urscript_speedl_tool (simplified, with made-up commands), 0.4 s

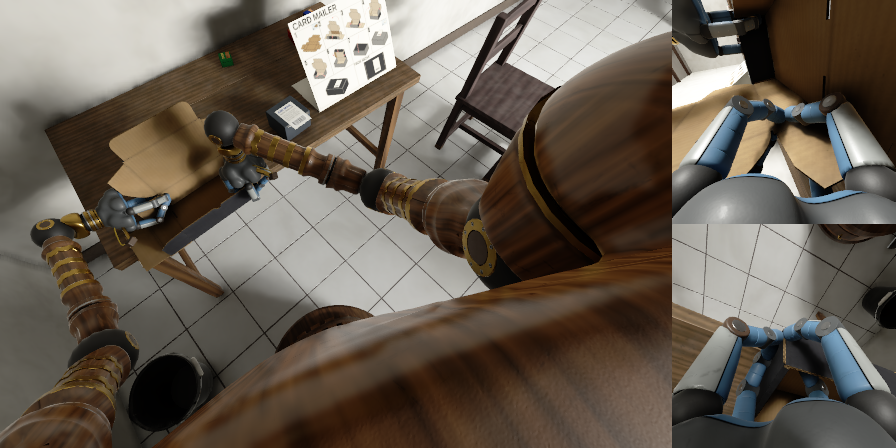R -273 807 494, 0 100 0, -93 0 -37, 5, tips 0 -14 170, 16 -4 172, 2 11 170, -15 -8 171. L -538 780 457, 72 34 61, 20 74 -64, 6, tips 0 13 168, 9 1 167, -3 -13 169, -11 -2 169. Base. Camera 1633, 0 91 42, 100 0 0

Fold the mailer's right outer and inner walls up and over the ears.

right: speedl(in_tool([-0.001, -0.005, 0.001, 0.00, 0.00, 0.04]), a=5)
right: rq_move(241)
right: set_thumb([0.000, -0.015, 0.006])
right: set_index([0.030, 0.002, 0.012])
right: set_middle([0.000, 0.016, 0.007])
right: set_ring([-0.022, -0.011, 0.009])
left: speedl(in_tool([-0.001, 0.000, 0.000, 0.00, 0.00, 0.00]), a=5)
left: rq_move(255)
left: set_thumb([0.000, 0.000, 0.000])
left: set_index([0.000, 0.000, 0.000])
left: set_middle([0.000, 0.000, 0.000])
left: set_ring([0.000, 0.000, 0.000])
set_base([0.000, 0.000, 0.000])
